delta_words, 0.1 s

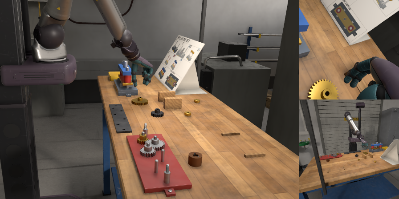R -28 344 1298, 0 100 -1, 75 1 67, 42, tips 15 18 124, 24 75 125, 7 75 125, -10 41 66, -21 39 60. Base. Camera 447, 1 31 95, 100 -4 0

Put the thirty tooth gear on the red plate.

R left 1 down 33 away 19 tipaway 0 open 1t500500500i500500500m500500500r500500499l500500500 B500500500
